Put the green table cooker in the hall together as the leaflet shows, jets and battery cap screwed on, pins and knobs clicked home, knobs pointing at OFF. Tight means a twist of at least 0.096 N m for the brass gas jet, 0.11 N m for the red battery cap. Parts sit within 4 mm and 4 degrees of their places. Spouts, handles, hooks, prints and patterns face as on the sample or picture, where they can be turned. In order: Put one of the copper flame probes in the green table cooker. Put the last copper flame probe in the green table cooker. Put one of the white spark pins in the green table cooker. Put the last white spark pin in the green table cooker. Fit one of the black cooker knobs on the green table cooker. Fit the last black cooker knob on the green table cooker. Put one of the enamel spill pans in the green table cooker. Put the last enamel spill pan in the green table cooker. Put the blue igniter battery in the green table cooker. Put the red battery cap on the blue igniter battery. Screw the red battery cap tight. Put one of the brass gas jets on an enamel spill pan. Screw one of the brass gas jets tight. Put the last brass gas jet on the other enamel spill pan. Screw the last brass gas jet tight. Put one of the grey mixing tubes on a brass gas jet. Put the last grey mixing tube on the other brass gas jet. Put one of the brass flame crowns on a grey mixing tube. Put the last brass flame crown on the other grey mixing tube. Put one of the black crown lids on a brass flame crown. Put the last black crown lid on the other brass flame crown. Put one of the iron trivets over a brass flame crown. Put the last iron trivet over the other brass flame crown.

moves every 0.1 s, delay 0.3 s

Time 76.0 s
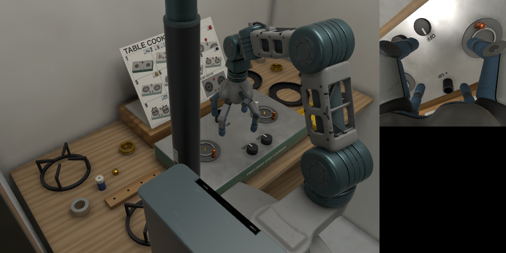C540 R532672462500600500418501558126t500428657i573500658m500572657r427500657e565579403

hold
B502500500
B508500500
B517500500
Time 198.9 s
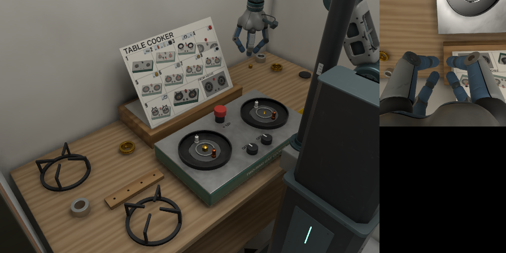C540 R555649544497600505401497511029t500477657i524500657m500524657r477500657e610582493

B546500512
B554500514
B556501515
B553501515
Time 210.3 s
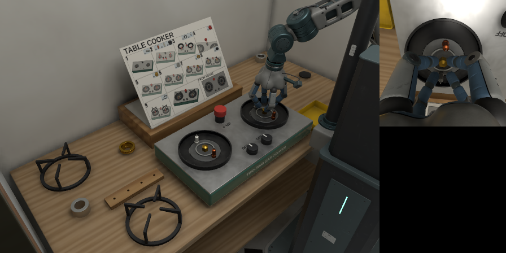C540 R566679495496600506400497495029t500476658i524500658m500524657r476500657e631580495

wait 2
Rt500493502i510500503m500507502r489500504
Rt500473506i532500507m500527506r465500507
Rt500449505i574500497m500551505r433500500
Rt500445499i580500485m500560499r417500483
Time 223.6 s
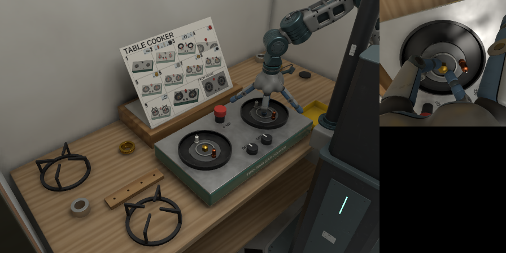C540 R566686495500600500461500408016t500484658i624500639m500518658r376500639e627582497

R500500501500560500500i493500506r507500506
R500499501500560500500i493500505r507500505
R500499501500557500500i494500504m500481490r506500504
R500500501500537500500
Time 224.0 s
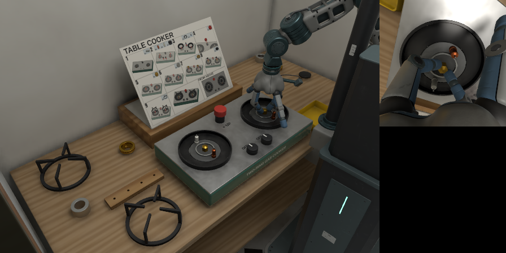C540 R566686495500600500404500471013t500484657i617500645m500516657r383500645e627582497

Ri494500504r506500504
R500499501500502500500i493500504r507500504
hold
hold
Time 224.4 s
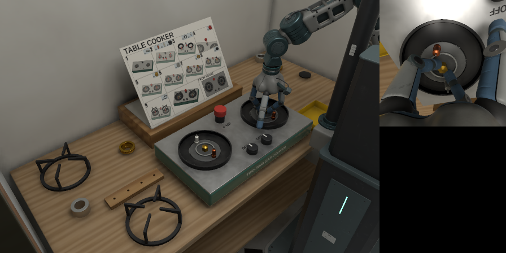C540 R566686495500600500406500533013t500484657i610500649m500516657r390500649e626582497

R500499500500498500500t500506497i501500500m500490495r499500500
R500499500500492500500t500501500i503500498m500501500r497500498
R500500501500474500500t500498500m500502500
R501500501500455500500t500496500m500504500
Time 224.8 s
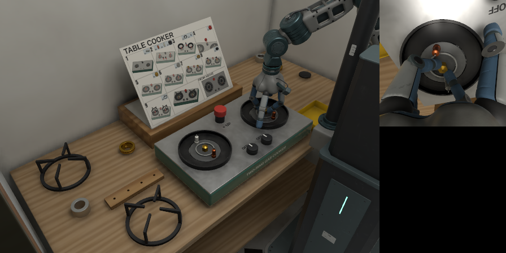C540 R566686495500600500406500535013t500484657i603500653m500516657r397500653e626582497

R500500500500445500500t500493500i506500496m500507500r494500496
R500500499500443500500t500493500i511500493r489500493
R500500499500442500500t500497500i512500491m500504500r488500491
R501500500500442500500i512500491r488500491
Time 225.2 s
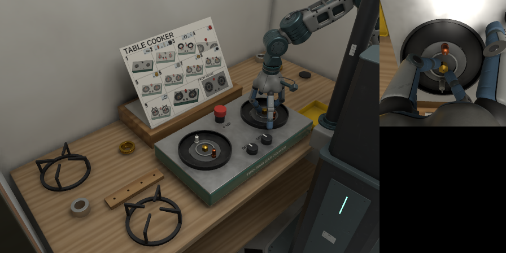C540 R566686495500600500400500492019t500481657i606500651m500519658r394500651e626582497

R501500500500443500500i508500493r492500493
R500499500500443500500
R500499500500443500500i503500497r497500497
R500500500500447500500
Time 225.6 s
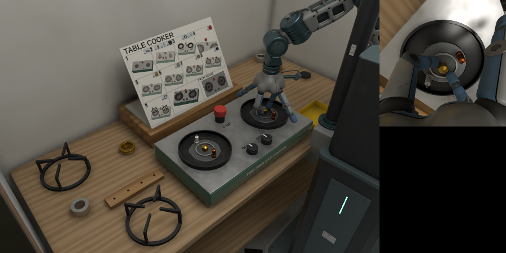C540 R566686495500600500439500421029t500476657i620500642m500524658r380500642e627582497

R500500500500466500500
R500500499i501500499r499500499
R500500499501498500500
hold
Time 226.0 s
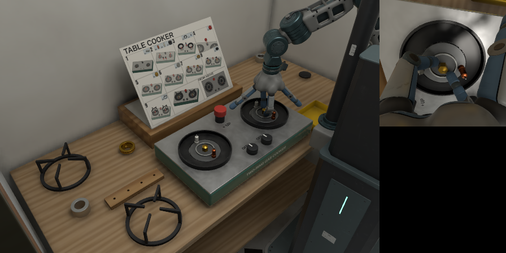C540 R566686495500600500511500401029t500477657i623500639m500524658r377500639e626582497

hold
hold
R500500500500495500500t500504501m500494500
R500500500500491500500
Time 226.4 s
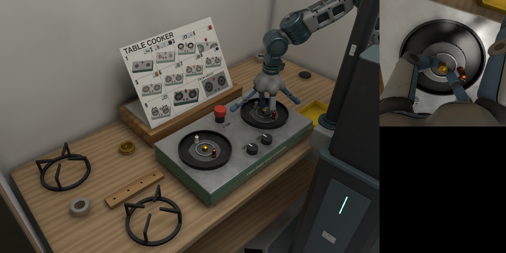C540 R566686495500600501516500401029t500477657i624500638m500524658r376500638e626582496

R500500500500493500500t500505500
R501500500500501500500t500506500m500494500
R501500500500524500500t500506500m500494500
R500500500500547501500t500506500m500499500
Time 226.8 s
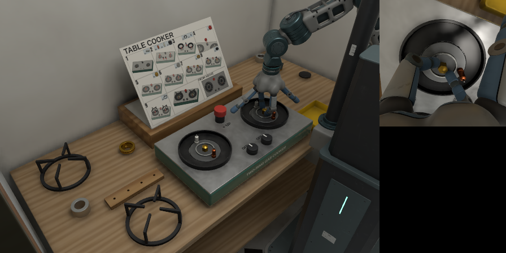C540 R566686495500600501524500403021t500480658i624500638m500520658r376500638e626582496

R500500500500558501500t500503498m500494497
R500500500500560500500t500507495i497500503m500487492r503500503
R500500500499561500500t500511493i493500506m500479488r507500506
R500500500499561500500i493500506r507500506e502504502
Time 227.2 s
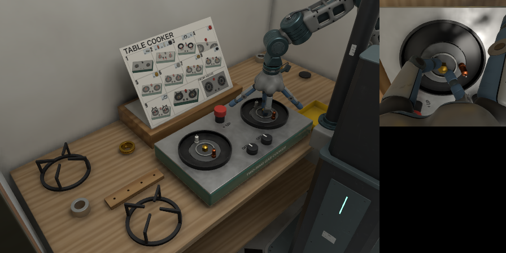C540 R566686495500600501481501402015t500484659i624500638m500518659r376500638e627581496

R500499501500561500500i493500506r507500506
R500499501500561500500t500511494i493500505m500481490r507500505
R500499501500561500500i493500505r507500505
R500499501500556500500i493500505r507500505
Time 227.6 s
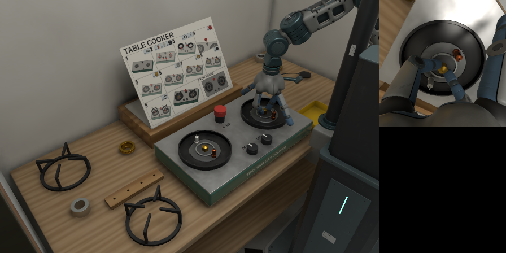C540 R566686495500600500413500451013t500485657i618500643m500516657r382500643e627582497

R500499501500536500500i493500505r507500505
R500499501500515500500i493500505r507500505
Ri496500502r504500502
Ri500500499r500500499
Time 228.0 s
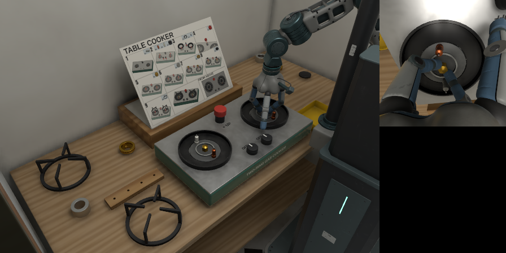C540 R566686495500600500405500530013t500484657i610500649m500516657r390500649e627582497

Ri503500498r497500498
R500499501500498500500t500506497i502500499m500490495r498500499
R500499500500496500500t500501500i498500501m500501500r502500501
R500499500500484500500t500498500i498500502m500502500r502500502
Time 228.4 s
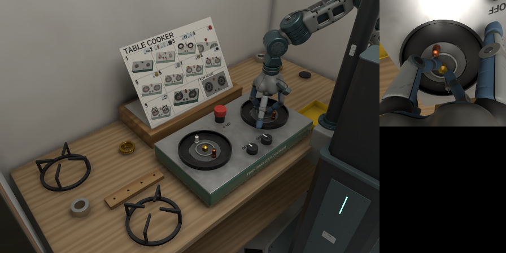C540 R566686495500600500407500536013t500484657i606500652m500516657r394500652e627582497

R500499500500464500500t500496500m500504500
R500500500500449500500t500493499i505500497m500506499r495500497
R500500500500443500500t500493500i509500494r491500494
R501500500500442500500t500496500i507500495m500504500r493500495
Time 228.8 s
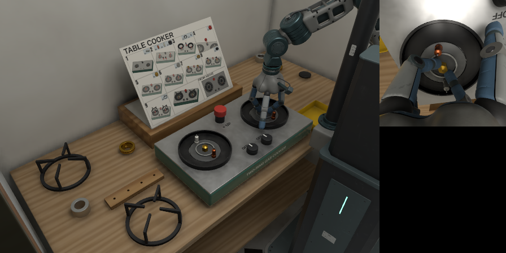C540 R566686495500600500402500520017t500482658i606500652m500518658r394500652e627582497

R501500500500443500500i511500491r489500491
R500500500500443500500i510500492r490500492
R500500500500443500500i509500493r491500493
R500500500500443500500i506500495r494500495
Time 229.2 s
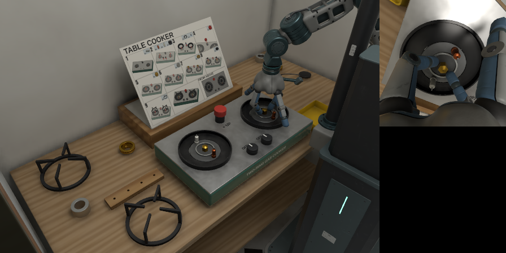C540 R566686495500600500418500443029t500476657i613500647m500523657r387500647e627582497

R500500500500443500500
R500500500500455500500
R500500500500477500500
hold
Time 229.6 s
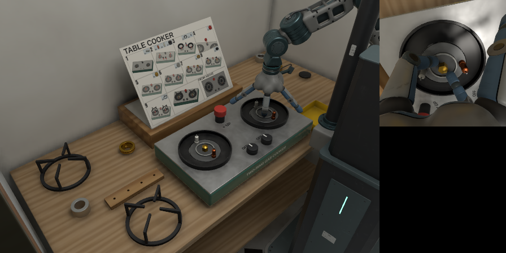C540 R566686495500600500485500401029t500476657i623500639m500524657r377500639e627582497

hold
hold
R500500499500495501500t500504500m500495500
R500499499500491501500
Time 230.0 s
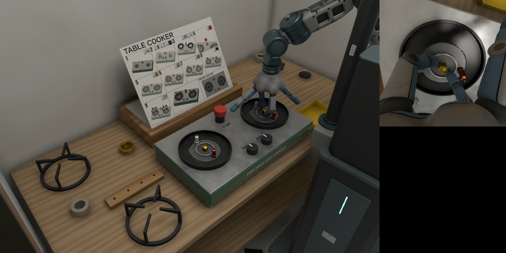C540 R566686495500600500516500401029t500476657i624500639m500524657r376500639e627582497

R501499500500493500500t500505500m500495500
R501500500500501500500t500505500m500495500
R500500500500524500500t500505500m500495500
R500500500500547500500t500505500m500495500
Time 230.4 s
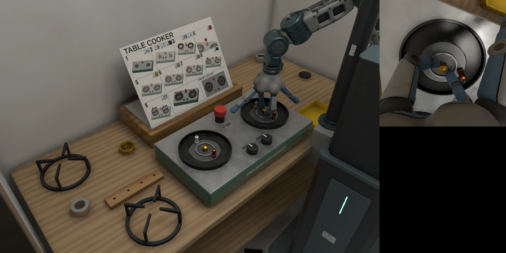C540 R566686495500600500524500403022t500479657i624500639m500520657r376500639e627582497

R500500500500558500500t500501499m500497498
R500500500500560500500t500506496i498500501m500490494r502500501
R500500500500561500500t500510494i495500505m500483490r505500505
R500500500500561500500t500511494i493500506m500481490r507500506
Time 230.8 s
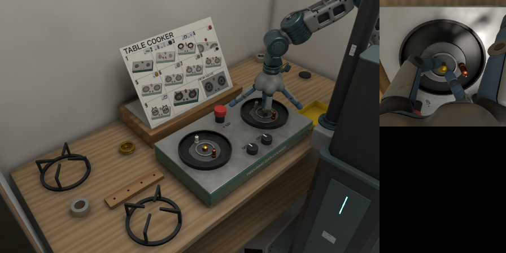C540 R566686495500600500481500402015t500483658i624500639m500517659r376500639e627582497

R500499500500561500500i493500505r507500505
R500499501500561500500i493500505r507500505
R500499501499560500500i493500505r507500505
R500499500499556500500i493500505r507500505
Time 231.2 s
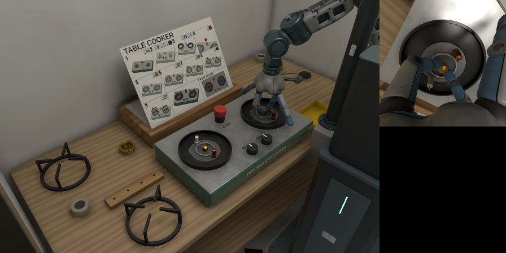C540 R566686495500600501413500451013t500484656i619500643m500516657r381500643e627582496

R500499500500537500500i493500505r507500505
Ri493500505r507500505
Ri493500504r507500504
hold
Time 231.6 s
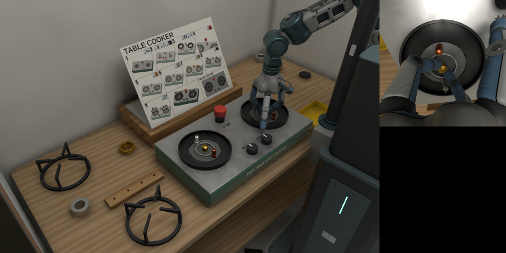C540 R566686495500600500405500530013t500484656i610500649m500516657r390500649e626582497

hold
Ri496500502r504500502
Ri495500502r505500502
hold
hold
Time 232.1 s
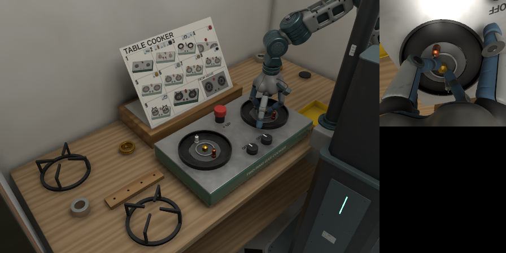C540 R566686495500600500406500535013t500484656i602500653m500516657r398500653e626582496

R501499501500498500500t500505498i501500500m500491496r499500500
R500499501500493500500t500501500i502500499m500501500r498500499
R500499501500475500500t500498500i502500499m500502500r498500499
R500499501500455500500t500496500m500504500
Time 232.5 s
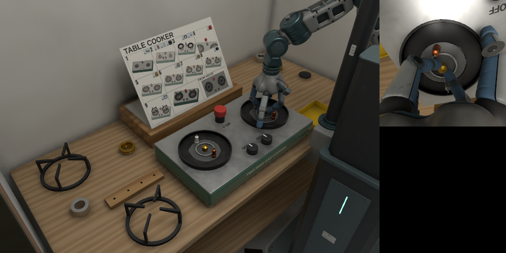C540 R566686495500600500406500535013t500484656i598500655m500516657r402500655e626582496

R500499500500445500500t500494500i508500496m500506500r492500496
R500500499500443500500t500493500i515500491r485500491
R500500499500443500500t500497500i517500489r483500489
R501500500500443500500i514500490r486500490
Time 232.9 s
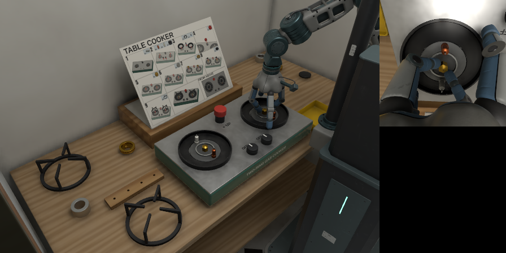C540 R566686495500600500400500491020t500480657i600500654m500519657r400500654e626581497

R501500500500443500500i511500492r489500492
R500500500500443500500i508500494r492500494
R500500500501443500500
R500500500501446500500
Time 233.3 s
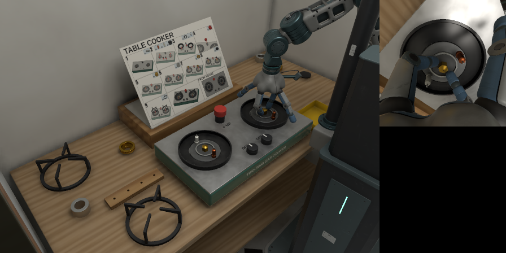C540 R566686495500600500439500421028t500476657i617500644m500523658r383500644e627581497

R500500499500465500500i501500499r499500499
hold
hold
hold
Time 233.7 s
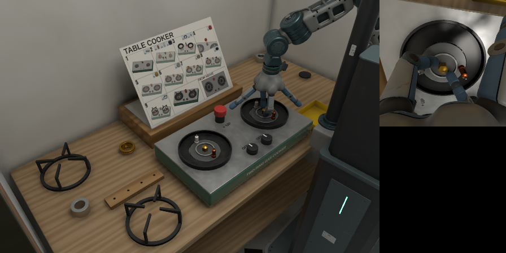C540 R566686495500600500511500401028t500476657i623500639m500523658r377500639e627582497

hold
hold
R501500500
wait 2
R500500500
hold
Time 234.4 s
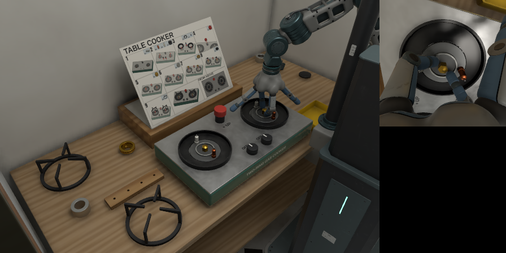C540 R566686495500600500516500401028t500476657i624500639m500523658r376500638e626582497

hold
R500500500500495500500t500504501m500495500
R500500500500491500500
R500500500500492500500t500504500m500495500
R500500500500501500500t500506500m500494500
R500500500500524500500t500506500m500494500
R500500500500546500500t500505500m500499500
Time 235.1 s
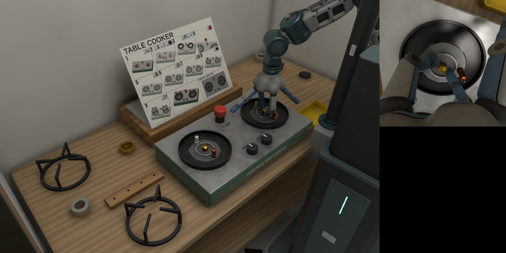C540 R566686495500600500522500402022t500479658i624500638m500520658r376500638e626582497

R500500500500558500500t500502498m500495497
R500500500500561500500t500506496i498500502m500487493r502500502
R500500500500561500500t500510494i495500505m500480490r505500505e501504501
R500500500500561500500t500512494i493500506m500480489r507500506
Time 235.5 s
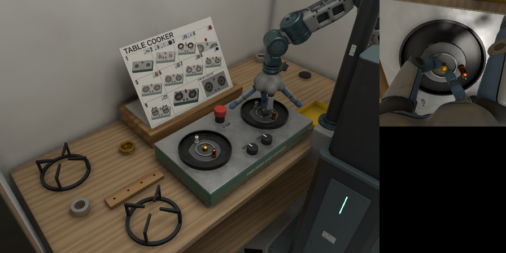C540 R566686495500600500492500400015t500484658i624500638m500518659r376500638e626582497

R500499501500561500500i493500506r507500506
R500500501500560500500i493500506r507500506
R500499501500560500500i493500505r507500505
R500499500500557500500i494500504r506500504
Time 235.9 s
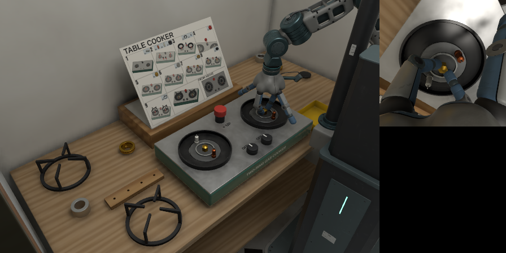C540 R566686495500600500418500442013t500484657i620500642m500516658r380500642e627582497

R500500501500537500500
Ri494500504r506500504
Ri493500504r507500504
R500499501500500500500
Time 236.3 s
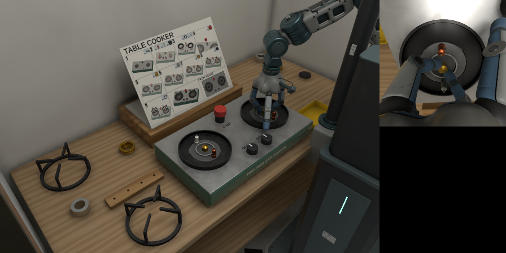C540 R566686495500600500403500523013t500484657i612500648m500516657r388500648e627582497

hold
Ri496500502r504500502
R500499500500498500500t500506497i499500501m500491495r501500501
R500499500500496500500t500501500i501500499m500501500r499500499
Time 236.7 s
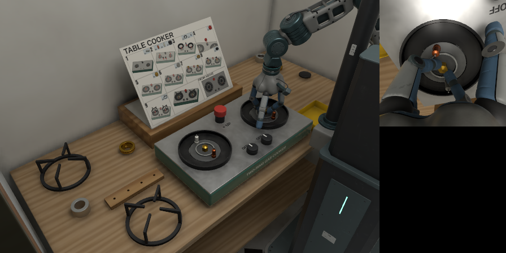C540 R566686495500600500407500536013t500484657i605500653m500516657r395500653e627582497

R500499501500484500500t500498500m500502500
R500500501500464500500t500496500i502500499m500504500r498500499
R500500500500449500500t500493499i507500496m500506499r493500496
R500500499500443500500t500493500i512500492m500506500r488500492
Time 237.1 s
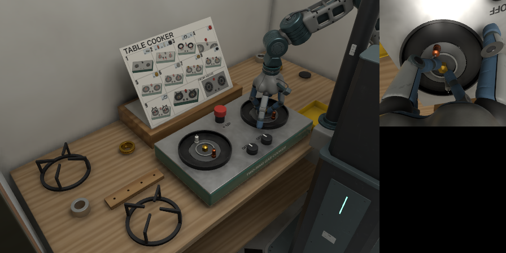C540 R566686495500600500406500534014t500484657i603500654m500517658r397500654e627582497

R501500499500442500500t500496500i514500490m500504500r486500490
R501500500500443500500i513500490r487500490
R500500500500443500500i509500492r490500492
R500500500500443500500i506500495
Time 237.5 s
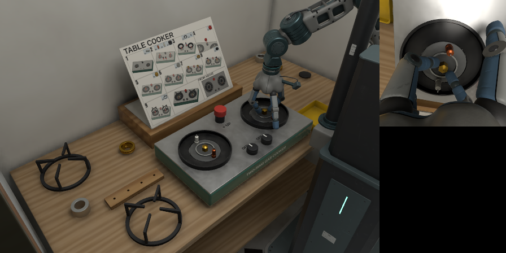C540 R566686495500600500404500471026t500477657i609500650m500522657r391500650e627582497

R500500500500443500500
R500500500500443500500
R500500500501455500500i501500499r499500499
R500500500501477500500
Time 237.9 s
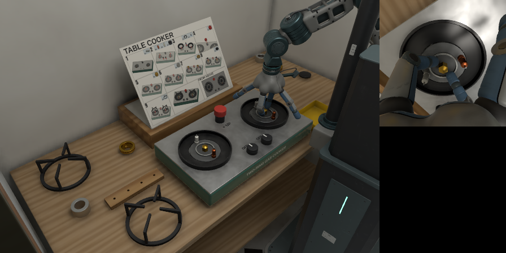C540 R566686495500600500456500410029t500476657i622500640m500524658r378500640e627582497

hold
hold
hold
R501500499500495500500t500504500m500495500
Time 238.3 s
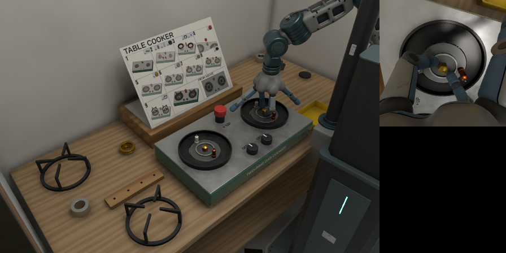C540 R566686495500600500516500401029t500476657i624500638m500524658r376500638e627582497

R501500499500491500500
R500499500500493500500t500505500m500495500
R500499500500502500500t500505500m500495500
R500500500500524500500t500505500m500495500
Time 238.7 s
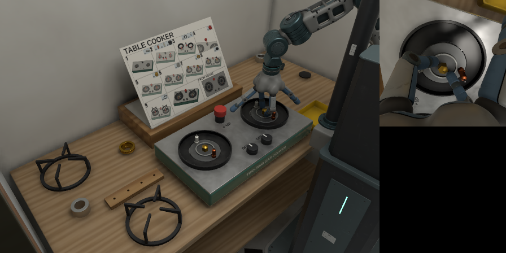C540 R566686495500600500519500402028t500476657i624500638m500523658r376500638e627582497

R500500500500546500500t500505500m500494500
R500500500500558500500t500501500m500498499
R500500500500561500500t500504497i498500502m500491495r502500502
R500501500500561500500t500509495i496500504m500484491r506500505
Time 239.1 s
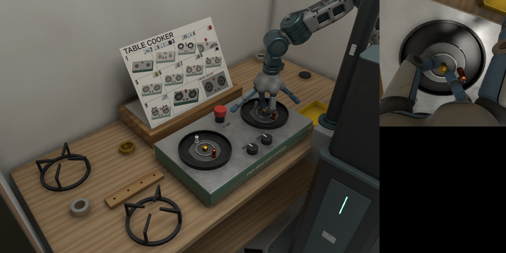C540 R566686495500600500519500402018t500482657i624500638m500518658r376500638e627582497

R500501501500561500500t500512494i493500506m500480489r507500506
R500500501500560500500t500511494i493500505r507500505
R500500501500560500500i493500505r507500505
R500500501500561501500i493500505r507500505
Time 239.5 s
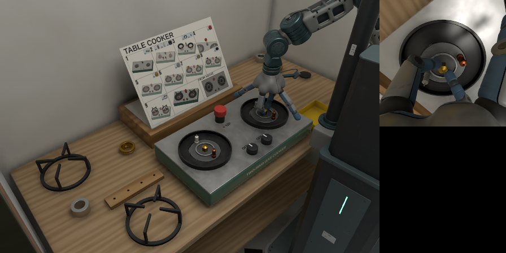C540 R566686495500600500441500419015t500483657i623500639m500517658r377500639e626582496

R500499501500557501500t500510495i493500505r507500505
R500499501500537500500i493500505r507500505
Ri493500505r507500504
Ri493500504r507500504
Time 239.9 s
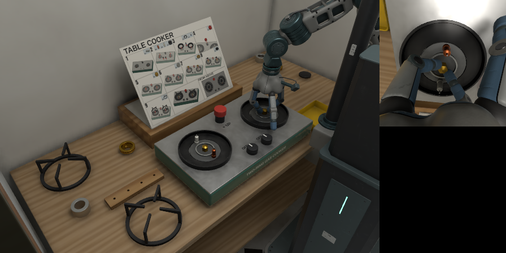C540 R566686495500600500400500503013t500484656i614500646m500516657r386500646e626582496

Ri493500504r508500504
Ri493500504r507500504
Rt500505497i499500501m500491495r501500501
R501499501500497500500t500501500i504500498m500501500r496500498
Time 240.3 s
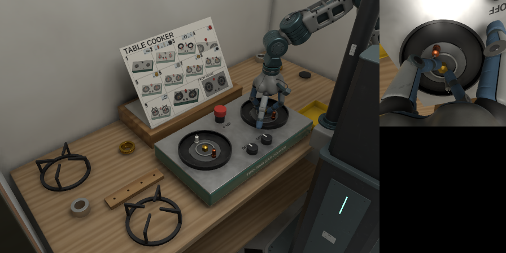C540 R566686495500600500407500536013t500484657i606500651m500516657r394500651e626582496

R501499500500484500500t500498500m500502500
R500500500500463500500t500496500m500504500
R500500500500448500500t500493500i507500496m500506500r493500496
R500500500500443500500i512500492r487500492
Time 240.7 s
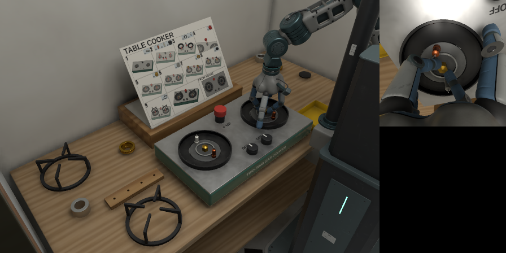C540 R566686495500600500406500534014t500484657i603500654m500517658r398500654e626581497

R500500500500443500500i512500491r486500491
R500500500500443500500i511500491r488500490
R500500500500443500500i508500493r492500493
R500499500500443500500i506500495r495500495
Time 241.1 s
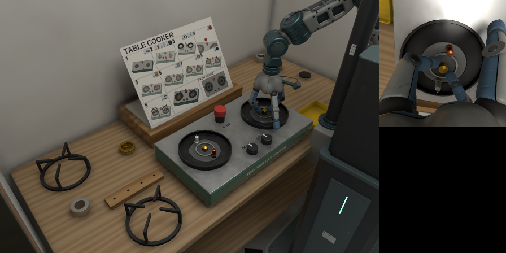C540 R566686495500600500404500471026t500477657i611500649m500522658r390500649e626581497

R500499499500443500500r497500497
R500500499500443500500r498500498
R500500500500455500500
R500500500500477500500
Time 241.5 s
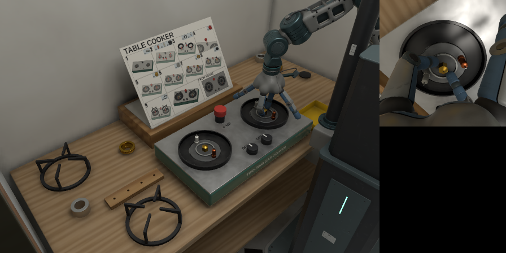C540 R566686495500600500456500410029t500476657i622500640m500524658r378500640e626582497

hold
hold
R501500500500496500500t500504501m500494500
R501500500500491500500
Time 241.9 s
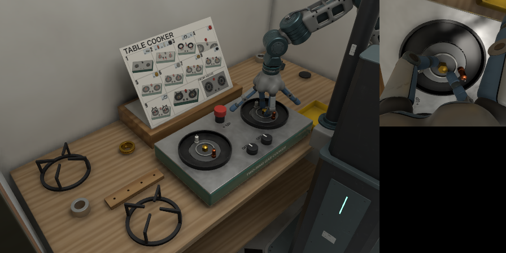C540 R566686495500600500516500401029t500476657i624500638m500524658r376500638e626582497

Rt500504500m500494499
R500500500501501500500t500506500m500494500
R500500500501524500500t500506500m500494500e503504500
R500500500500546500500t500505500m500499500
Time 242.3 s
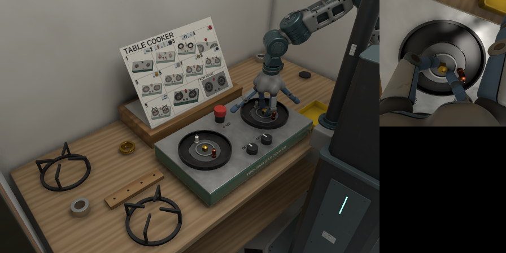C540 R566686495500600500522500403023t500479658i624500638m500520658r376500638e626582497

R500500500500558501500t500503498m500495497
R500500500500560500500t500507496i498500502m500487493r504500504
R500500500500561500500t500510494i494500505m500480489r507500506
R500500500500561500500t500511494i493500506m500480489
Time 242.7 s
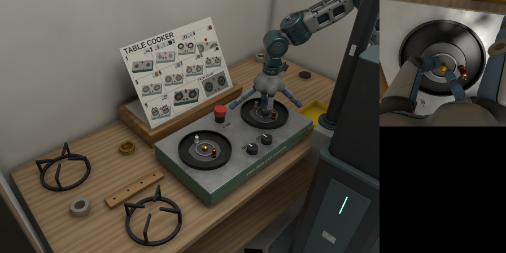C540 R566686495500600500492500400015t500483659i624500638m500518659r376500638e627583497

R500500500500561500500t500511494i493500506m500480489r507500505
R500499501500561500500i493500505r507500505
R500499501500561501500i493500505r507500505
R500499501500557501500i493500505r507500505
